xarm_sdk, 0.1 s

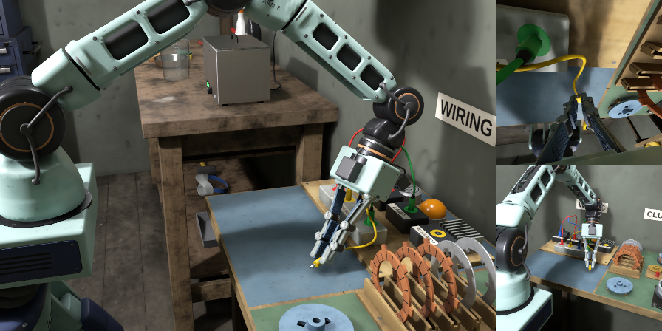R 487 -74 35, -50 -18 -85, 35 -94 0, 11. Base. Camera 190 -764 516, 21 90 -39, 97 -23 -1
arm.set_servo_cartesian([487.2, -74.0, 34.7, -179.7, 31.9, 20.5])
arm.set_gripper_position(65)
base.move(0.0, 0.0, 0.0)

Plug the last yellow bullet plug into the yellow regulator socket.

arm.set_servo_cartesian([494.0, -75.6, 73.7, -179.8, 25.3, 18.9])
arm.set_gripper_position(0)
